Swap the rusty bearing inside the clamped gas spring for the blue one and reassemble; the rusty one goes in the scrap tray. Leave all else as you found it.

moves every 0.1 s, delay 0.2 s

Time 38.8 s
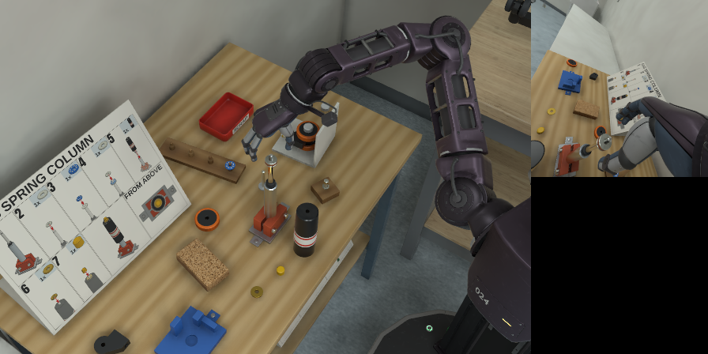C554 R501752448500600500405500470061t513503605i520576606m505576606r492534555l482533550e584715484

Rt500488498i494510498m500468466
R500500499m501481466
hold
Ri499502500
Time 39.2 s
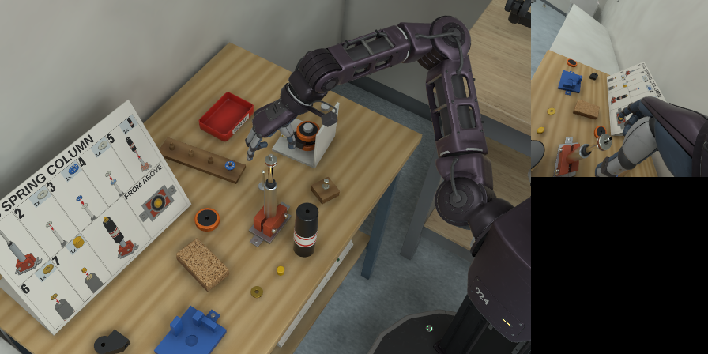C554 R502752448500600500405500470058t513494604i515586605m504544584r492534555l482533550e584715484

hold
hold
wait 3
R500506499t500507501i499491500
R500511499t500513497i500483491
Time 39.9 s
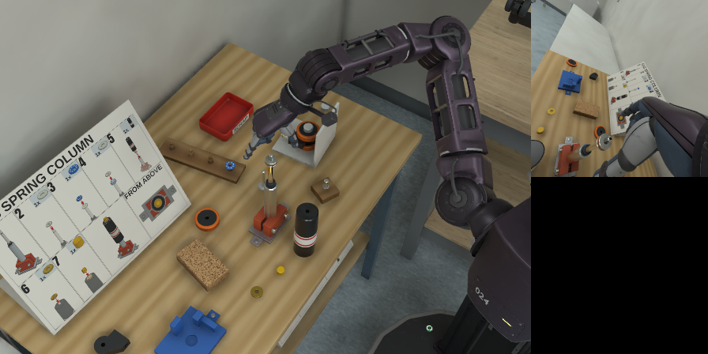C554 R501752448500600500405500470061t513490603i513589604m505537563r492534555l482533550e584715484

R500512499t500517490i500484489
R499509499t500514487i501489488
R500507499t500510490i501490494
R500506498t501510495i501491498
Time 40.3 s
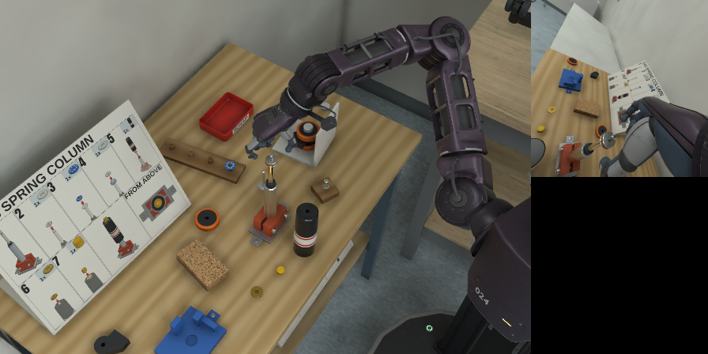C554 R501755448500600500405500470040t513502601i513572597m505537563r492534555l482533550e584715484

R500505498t500502500i500497499m501500499
R500505499t500504499i500497500
R500505499t500503499i501496499
R500505499t500508497i501491497m500500497r500500498l500501498
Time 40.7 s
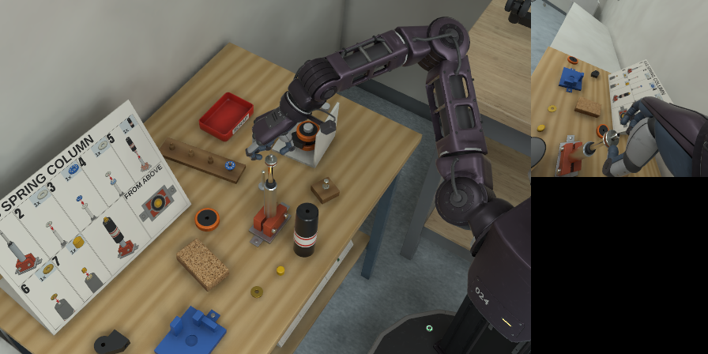C554 R501758448500600500405500470024t514514591i514563591m505537563r492534555l482533550e584716484

R500504498t500500499i500499500m499500500r500501500l501500500
R500504499t500504499i500496499m500500499r500500499l500500499
R500505499t500499501i499504502m500500502r500500501l500500501
R500505499l500500501
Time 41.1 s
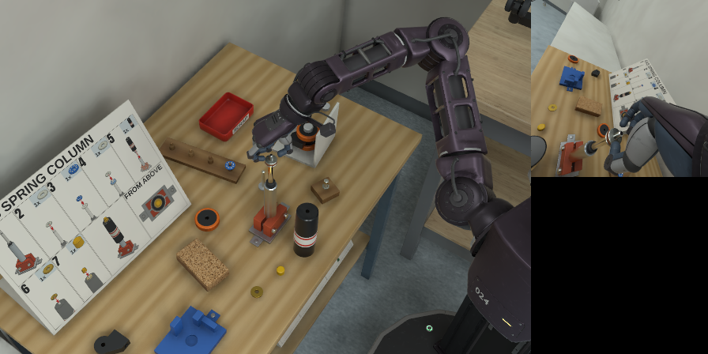C554 R501760448500600500405500470017t513518589i514558590m505537561r492534555l482533549e584716484

hold
Ri500502500
hold
hold
